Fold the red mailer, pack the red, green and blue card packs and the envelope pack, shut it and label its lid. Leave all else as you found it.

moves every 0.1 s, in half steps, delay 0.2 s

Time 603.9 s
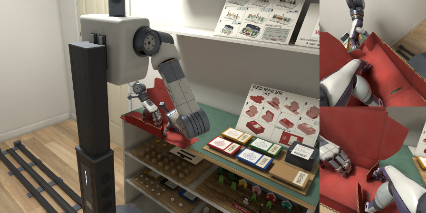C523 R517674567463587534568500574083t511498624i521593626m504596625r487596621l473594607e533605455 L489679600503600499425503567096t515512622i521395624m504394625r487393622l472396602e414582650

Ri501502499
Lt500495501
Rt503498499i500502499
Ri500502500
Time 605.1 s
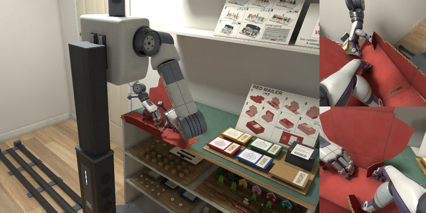C523 R516675570463587534568500574084t516498624i521596626m504596625r487596621l473594607e532608458 L488679600503600499426503567096t515511622i521395624m504394625r487393622l472396602e414582650

R575476431
R581476442t499500500i500499500
R556486469t499502500
R525496491 Lt501495501
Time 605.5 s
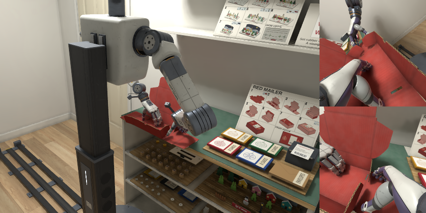C523 R524672560463587534568500574086t516496624i521597625m504596625r487596621l473595607e538599450 L488679600503600499426503567096t515511622i521395624m504394625r487393622l472396602e414582650

hold
hold
L490524506
hold
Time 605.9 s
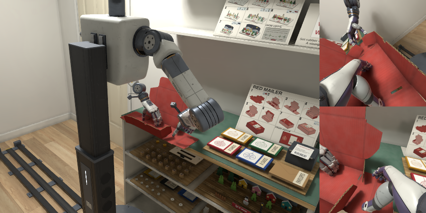C523 R532670556463587534568500574083t515498624i521596625m504596625r487596621l473595607e542593448 L489679600503600499426503567096t515511622i521395624m504394625r487393622l472396602e414582650

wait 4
R502502502
hold
Rt500502500i500498500m500497500r500496500l500497501
R518494484505508505500t500512500i500489500m500488500r500487500l500487502
R542484458513518513500t500512500i500489500m500488500r500487500l500487502
R548486433519524517500t500511500i500489500m500488500r500487500
R535500418521526517500t500501500i500499500m500499500r500496500l499501499
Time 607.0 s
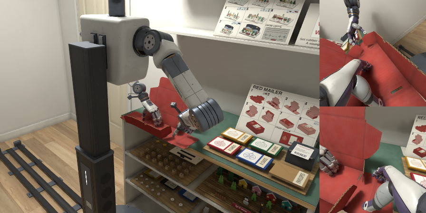C523 R533669555463586535569500573076t515501625i521592626m504592625r487591621l473589609e542592446 L489679600503600499426503567096t515511622i521395624m504394625r487393622l472396602e414582650

R515520405521526515500t500511500i500494500m500497500r500497500l499500500
R498534397519524515500t500503500m500495500r500498500l500499500
R489540393518524512500t500504500m500495500l500498500
R487542395518522512500t500503500m500499500
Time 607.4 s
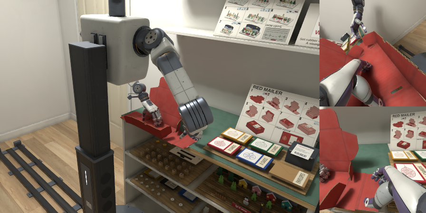C523 R540668540461575553580499560057t515511625i521583626m504584625r487581621l472582609e527587433 L489679600503600499426503567096t515512622i521395624m504394625r487393622l472396602e414582650

R488532424512516509500t501518497i500492499m500497499e416506491
R495516466505508503500t500502500i500498500m500499500e459506499
R501504496t500496500i501501500
hold
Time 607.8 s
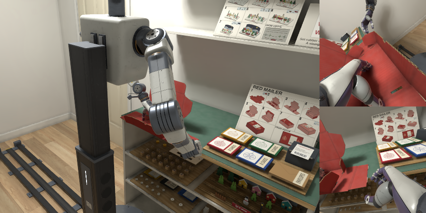C523 R538675520464565567588500548043t515520624i520577625m504579625r487579621l473580609e505587428 L489679600503600499426503567096t515511622i521395624m504394625r487393622l472396602e414582650

hold
hold
hold
R501500504
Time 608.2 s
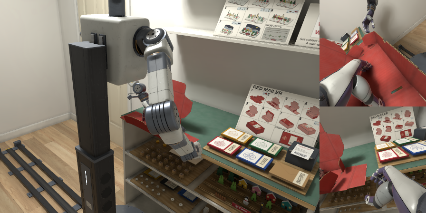C523 R538676519465565568589500546047t515517624i521578625m504578625r487579621l472580609e504587428 L489679600503600499426503567096t515511622i521395624m504394625r487393622l472396602e414582650

hold
hold
hold
Lm500512503
hold
hold
hold
hold
hold
hold
hold
Lm500512502
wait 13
Lm500511502
hold
hold
hold
hold
hold
hold
R507528508
R511554515
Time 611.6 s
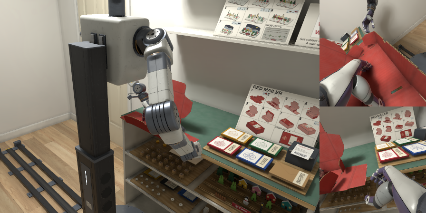C523 R537676519465565568589500546047t515516624i521578625m504578625r487579621l472580609e504587428 L489679600503600499426503567096t515511622i521395624m504394625r487393622l472396602e414582650

R503560525
R486550536
R468534544
R460514549 Lt500495501
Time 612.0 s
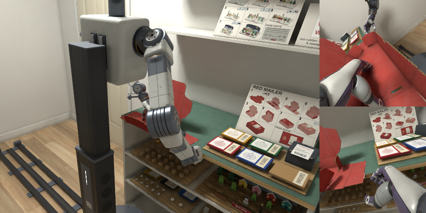C523 R538684522465564568589500546047t515516624i521578625m504578625r487579621l472580609e504594433 L489679600503600499426503567096t515511622i521395624m504394625r487393622l472396602e414582650

R476470536498490500500
R496436520496480499500
R511426515495470497500
R514440520495466497500
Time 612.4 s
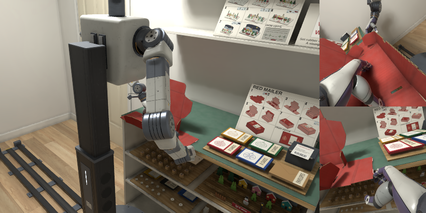C523 R532686530463565567588500548047t515516624i521578625m504578625r487579621l472580609e502598436 L488679600503600499426503567096t515511622i521395624m504393625r487393622l472396602e414582650

R515448524493462494500i499500500 Lm500512503
R513454525493462494500
R508456526493462492500
R506458528495462493500
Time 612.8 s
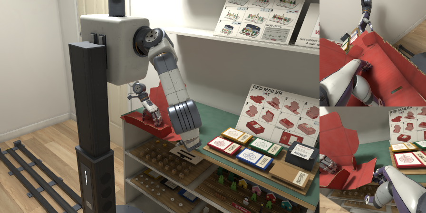C523 R533673532451568554574500567047t515516624i521578625m504578625r487579621l472580609e524586432 L489679600503600499426503567096t515511622i521395624m504394625r487393622l472396602e414582650

R506460530495462493500i501500500
R505462532493462492500
R503464531493464492500i501501500e581454551
R501468531496464491500e561466546
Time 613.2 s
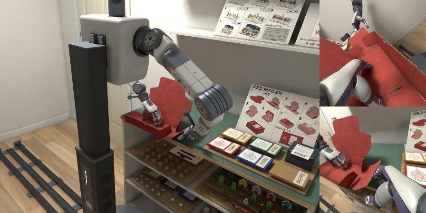C523 R534664537443573537554499584047t515516624i520577625m504578625r487579621l472580609e547575439 L488679600503600499426503567096t515511622i521395624m504394625r487393622l472396602e414582650

R497472532496464491500e550476544
R496470536496464489500e545480545
R496470538498464489500e537486543
R496474538498464489500e528496539
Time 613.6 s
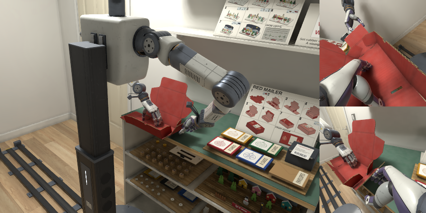C523 R533658542440578520531499595047t515516624i521577625m504578625r487579621l472580609e561568449 L488679600503600499426503567096t515511622i521395624m504394625r487393622l472396602e414582650

R493478541501464488500i501502500 Lm500512502
R490480543503464486500
R488484543505464485500
R489486541507466485500
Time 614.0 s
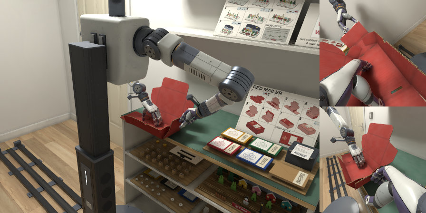C523 R532653548444583504506499600047t515516624i521577625m504578625r487579621l472580609e567566457 L489679600503600499426503567096t515511622i521395624m504394625r487393622l472396602e414582650

R487490538514468485500i500501500
R488494536520472484500
R486498534524474485500
R487500532526476485500i499501500
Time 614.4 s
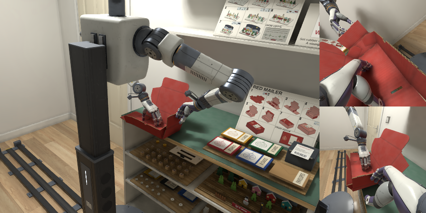C523 R530650556453588497481494598047t515516624i522578625m504578625r487579621l472580609e570570464 L489679600503600499426503567096t515511622i521395624m504394625r487393622l472396602e414582650

R490504526525478487500
R491508523525478491500
R492508519522480493500i500499500
R490510516522480493500
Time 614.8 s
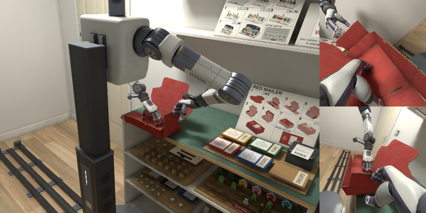C523 R527650562463593506463480591047t515516624i521578625m504577625r487579621l472580609e569575467 L489679600503600499426503567096t515511622i521395624m504394625r487393622l472396602e414582650

R492510517522480493500
R492510517522480493500
R492510519523478491500
R492512519523478491500m499502501
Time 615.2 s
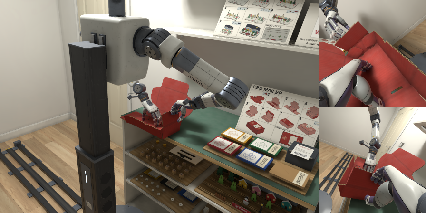C523 R526651565466593516449468580046t515516624i521578625m504577625r487579621l472580609e567580468 L489679600503600499426503567096t515511622i521395624m504394625r487393622l472396602e414582650

R490518518517480489500
R488528518507484487500
R485536519496490483500
R485542519486496479500i500501500
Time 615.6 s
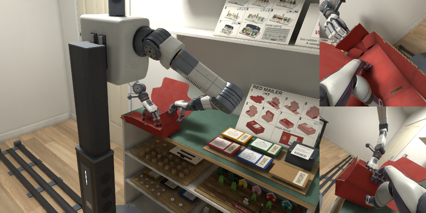C523 R524654569469592525436461566046t515516624i521577625m503578626r487579621l472580609e565585470 L489679600503600499426503567096t515511622i521395624m504394625r487393622l472396602e414582650

R486546517480500477500m501501500
R488544516479500477500
R496536509483500484500
R502534502
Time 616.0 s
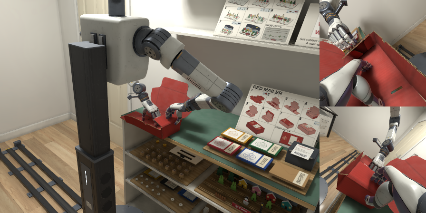C523 R521661572481596518429474565047t515516624i521577625m503579625r487579621l472580609e567587478 L488679600503600499426503567096t515511622i521395624m504394625r487393622l472396602e414582650

R504534501491502494500i500505502m500504502
Lm501511503
Ri499507503m500505503
Rm500506503
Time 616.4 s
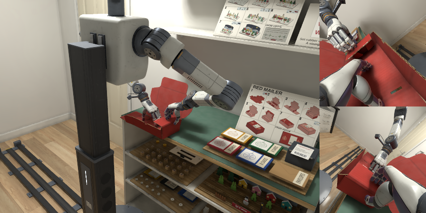C523 R520661573486598514427480566044t515516624i522574624m504575624r487579621l472580609e568586482 L488679600503600500426503567096t514511622i521395624m503394625r487393622l472396602e415582650

Ri499509503m500507503 Lt502496502
Rm500508503 Lm502511503
R504536501493500494500i499510502
Ri499511502m500508502 Lm502510502
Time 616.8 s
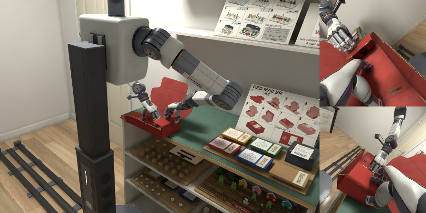C523 R520661573486598513428481566044t515516624i521574625m504575625r487579621l472580609e569586482 L488679600504600499426503567096t514512622i521395624m503394626r487393622l472396602e414582650

Lt502496501
Ri498512501m500508502
Lm501509502
Ri498513501
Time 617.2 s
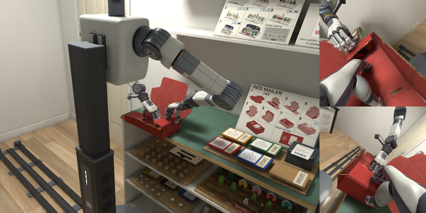C523 R520661572486598513427480566045t515516624i521574626m504578626r487579621l472580609e569586482 L489679600504600499425503567096t515512623i521395624m504395626r487393622l472396602e414582650

Ri498513501
Ri498514501 Lm501508502
Rm500504502
Ri498515501
hold
Ri498516500m500503501 Lt503496501m502507502
hold
Ri498516500m500502501
R501536504i498516501
Ri499515501m500501502
Ri499515501 Lt502497500
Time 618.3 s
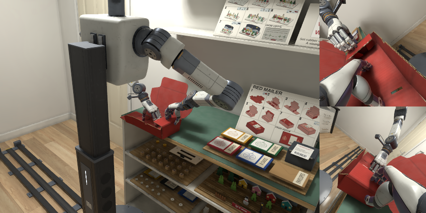C523 R520661572486598514427480566047t515516624i520577625m504580625r487579621l472580609e569586482 L489679600504600499425503567096t515511623i521395624m504394625r487393622l472396602e414582650

Lm501507501
Ri500514500m500501502
Lt503496501
Ri501512500m499500502
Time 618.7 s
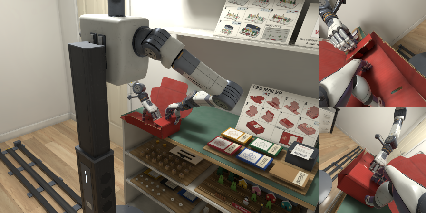C523 R520661572486598514427480566048t515516624i520579626m504579625r487579621l472580609e569586482 L488679600503600500425503567096t515511623i521395624m504394625r487393622l472396602e414582650

Ri501499500
Ri501489500m499503505 Lm501508502
Ri500486500m499504506
Ri500485499 Lt502497501
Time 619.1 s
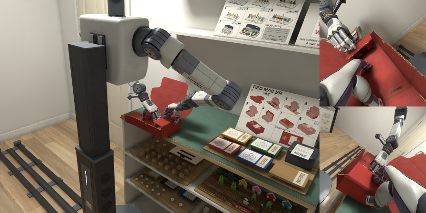C523 R519661573487598514427481566053t515516624i521591626m505576622r487579621l472580609e568586482 L488679600503600500425502567096t516511622i521395624m504393625r487393622l472396602e415582650

Ri500485499m498506506 Lm501509503
Ri500486499m498507506
Ri500488499m498508506 Lm500509503
Ri500489499m498510506
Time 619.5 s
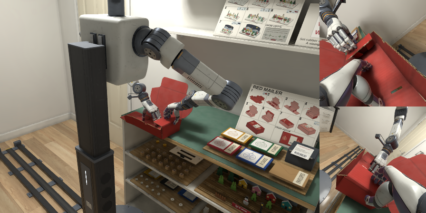C523 R519661573487598514427480566048t515516624i521582625m504574623r487579621l472580609e568586482 L488679600503600500425502567096t516511623i521395624m504393625r487393622l472396602e415582650

Ri500490499m498511506
hold
Rm498512505
Rm498513505
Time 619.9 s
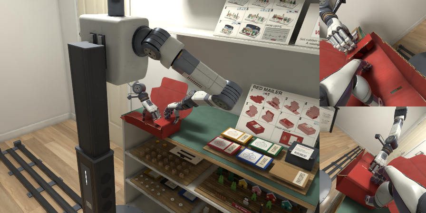C523 R519661573487598514427480566045t515516624i521576625m504574625r487579621l472580609e568586482 L488679600503600500426503567096t515511623i521395624m504393625r487393622l472396602e415582650

Ri500494500
Ri500495500m498514505
hold
Ri500495500m498515505
Ri500495500 Lm501509502
Ri500496499m498515504
Ri500496499m498516504
hold
Rm498516504
Lm502508502
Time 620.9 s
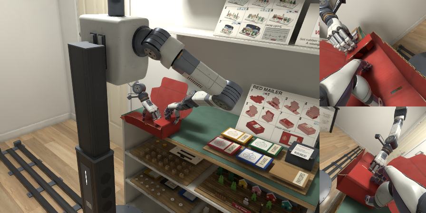C523 R520661573486598514427480566046t515516624i521577625m504577625r487579621l472580609e568586482 L488679600503600500426503567096t515511623i521395624m504394625r487393622l472396602e414582650

Ri501496500
Rm498516504
hold
Rm498516504
hold
Lm501508502
Rm497516504
hold
hold
Ri500495501
Rm497517504
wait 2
Rm498513503
Rm499512503
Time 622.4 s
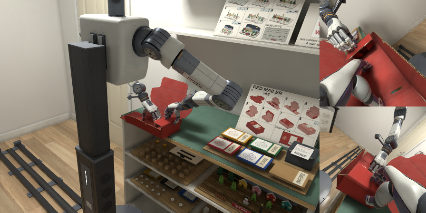C523 R520661573486598514428480566048t515516624i521577626m503580626r487579621l472580609e568586482 L489679600503600500426503567096t515511623i521395624m504394625r487393622l472396602e414582650

Rm499511503
Ri499496499m499510503
Rm500509502
Rm500508502
Rm500507503
Lm500508502
Rm501506503
Ri498497500m501505503
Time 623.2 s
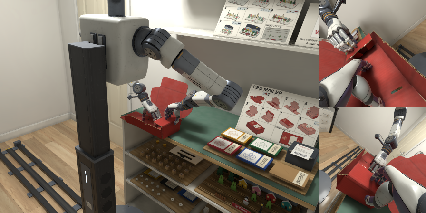C523 R520661573486598514428480566048t515516624i522577625m503581626r487579621l472580609e568586482 L488679600503600500426503567096t515511623i521395624m504394625r487393622l472396602e414582650

hold
Rm501504503
hold
Rm501503503
Rm501502503
Lm501508502
Ri499499501m501501503
hold
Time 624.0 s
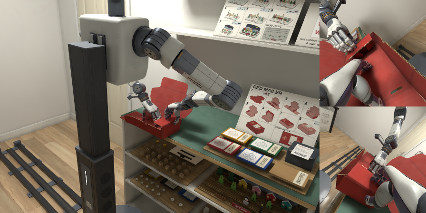C523 R520661573486598514428480566047t515516624i521576625m504581626r487579621l472580609e568586482 L488679600503600500426503567096t515511623i521395624m504394625r487393622l472396602e414582650

Rm501501503
Ri499500500m501500502
Ri499501500
hold
Rm501499502 Le518498502
Ri499502501 Le527488506
R505534495m501498502 L492514507e523484507
R505528495 L492474507e497474512
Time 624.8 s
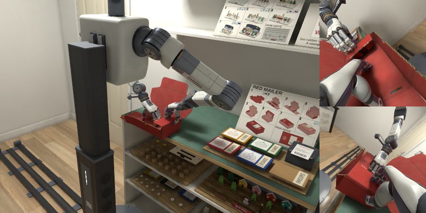C523 R520661573486598514428480566047t515516624i521576625m504580626r487579621l472580609e568586482 L488679600503600499426503567096t515511623i521395624m504394625r487393622l472396602e415581650

R505522495i500503500m501497501 L493428505e473460519
R505516495 L497400503494496499500t499502500m500499500e458448521
R503510495m501496501 L490404498485490495500t498504500m500494499e453448518
R503510495m500495501 L485430493475486490500m499493498
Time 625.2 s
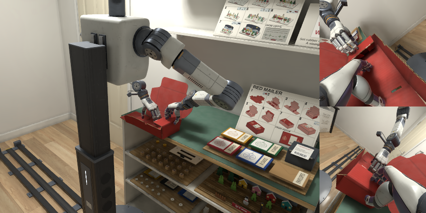C523 R520661573486598514427481566048t515516624i521576626m504581626r487579621l472580609e569586482 L487673601501600500426501567095t517508623i521395624m505401627r487393622l472396602e415576653

Ri500499500 L484456490470482487500
L483472492470476487500
Rm500494500 L485480495473472492500
L487488493479474495500
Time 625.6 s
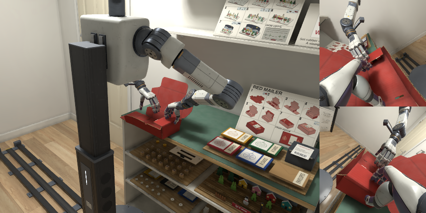C523 R520660573488598512427483566049t515516624i521579625m504580626r487579621l472580609e569586482 L485657599508599486421515559096t515512623i521395624m504394625r487393622l472396602e405567656

Rm500493499 L492494490484476498500e489492502
Rm500493499 L494496488485476501500e543458520
L494494488485470503500e560448524
Rm500493499 L493498492486464507500e542464515
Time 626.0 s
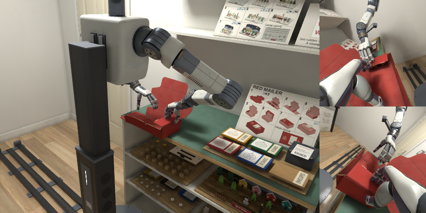C523 R520660573488599512427483566048t515516624i521578625m504580626r487579621l472580609e569586482 L482654597517595473412527540096t515512623i521395624m504394625r487393622l472396602e397567654

L490500490488462510500e525486506
Rm500492499 L490500488490462510500e510500502
Rm500492499 L492500488490462510500e502510498
L495502487491462512500e505516497
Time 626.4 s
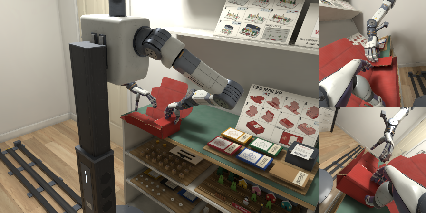C523 R520661573488599512427483566048t515516624i521578625m504580626r487579621l472580609e569586482 L481653595520593468406527519096t515512623i521395624m504394625r487393622l472396602e405560658

Rm501492499 L497502485492462510500e511520496
L498504483493462511500e514528493
L500506484496462509500e501542488
Rm500495500 L502506482498460510500e490556481
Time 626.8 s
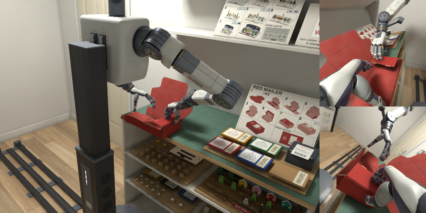C523 R520661573488599512427483566047t515516624i521578625m504578625r487579621l472580609e569586483 L479653592523592468403519487096t515512623i521395624m504394625r487393622l472396602e407562657

L502508482500460510500e485568474
Ri501499500 L502510480502460511500e487576468
Rm500496500 L504512480502462511500e498576465
Rm500497501 L506514481501462513500
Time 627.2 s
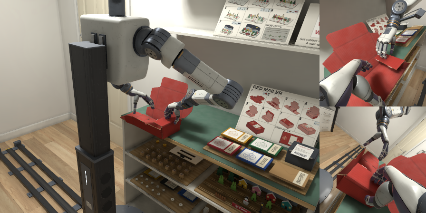C523 R520661573488599512427483566046t515516624i521578625m504576625r487579621l472580609e569586483 L479654589525593472409512460096t515512623i521395624m504394625r487393622l472396602e405573654

Ri500499500 L508518481499462512500
Rm499498501 L510528482497464516500
L513554489491474521500
Rm499498501 L517572498485488523500e536520487
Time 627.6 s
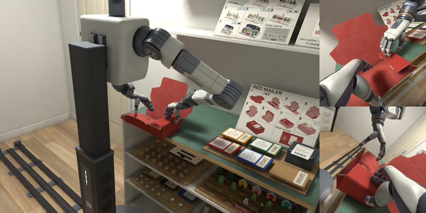C523 R520661573488599512427483566046t515516624i522578625m504576625r487579621l472580609e569586482 L480656585523595479423505437096t515512623i521395624m504394625r487393622l472396602e408587647

Rm500499501 L519562508483498519500e528498502
L519538515484504515500
L517526516487506513500
Rm500500501 L517524514487506511500
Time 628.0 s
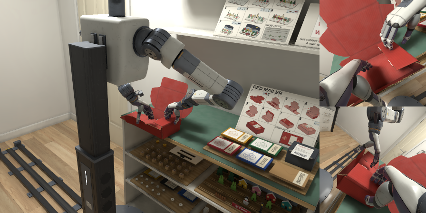C523 R520661573488599512427483566046t515516624i521577625m504576625r487579621l472580609e569586482 L482668584512595473431489429096t515512623i521395624m504394625r487393622l472396602e414592644

L512524511
Rm500500501 L507524508t499494502
Rm500500501 L503528507t498489504
L504526509t497486505
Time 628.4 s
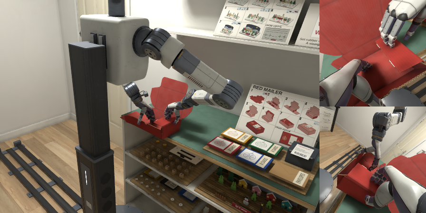C523 R520661573488599512427483566046t515516624i521577625m504577625r487579621l472580609e569586482 L484673585504593464430477433096t516521620i521395624m504394625r487393622l472396602e417589646

Rm500501501 L503522507t497485505
Rm500504501 L501520504t498488503m500499500
Lt499491502r498496500
Rm500506502 L501518504495500503500r498495499
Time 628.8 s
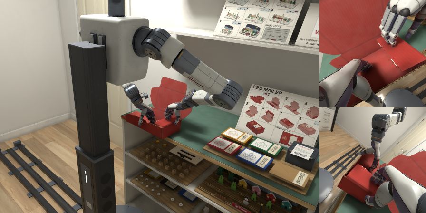C523 R520661573489599512427484567045t515516624i521577625m504574625r487579621l472580609e569586482 L485675586505594466430479432096t515513623i521395624m504395625r489396622l472396602e417591645

Rm501507502 Lt499498501m500497500r498494499
Lt499500500r497492499
Rm501507502 Lt500501500
Rm500506502 Lm500497500r497491498
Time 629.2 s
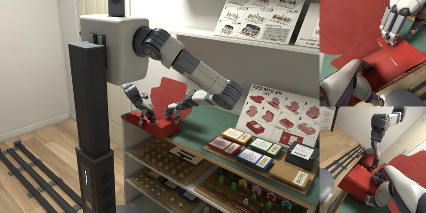C523 R520661572489599511427484567045t515516624i521577625m504575624r487579621l472580609e569586482 L485675586505594467430480431096t514507624i521395624m504395625r489397622l472396602e417591644

Ri500501500 L499518504t500501499
Lt501501499r496490497
Lt501502499r496489497
Rm500506502 Lt501503499m499497500r496488497
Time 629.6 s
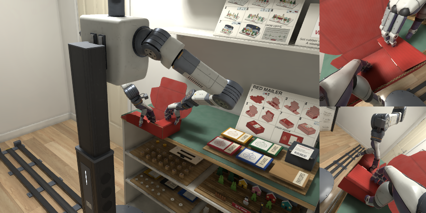C523 R520661572489599511427484567047t515516624i521578625m504577625r487579621l472580609e569586482 L485675586506594467430480431096t514509624i521395624m504394625r489397622l472396602e417591644

Rm499506502 Lt500503500
Lr495487497
hold
Lr495487496
